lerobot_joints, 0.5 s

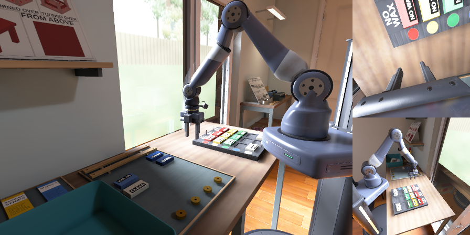R joints 37 51 91 -1 38 100, 414 -274 79, -1 -1 -100, -69 72 0, 48. Torso joints 577. Base. Camera 603 598 395, -12 -96 -24, -99 13 -1
{"j1.pos": 37.3, "j2.pos": 51.0, "j3.pos": 90.9, "j4.pos": -1.4, "j5.pos": 38.3, "j6.pos": 99.8, "grip.pos": 44, "t1.pos": 577.5, "forward.pos": 0.0, "left.pos": 0.0, "turn_left.pos": 0.0}

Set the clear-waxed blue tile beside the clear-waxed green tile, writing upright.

{"j1.pos": 24.4, "j2.pos": 59.8, "j3.pos": 70.5, "j4.pos": -0.4, "j5.pos": 49.9, "j6.pos": 112.4, "grip.pos": 44, "t1.pos": 577.5, "forward.pos": 0.1, "left.pos": 0.0, "turn_left.pos": 0.0}
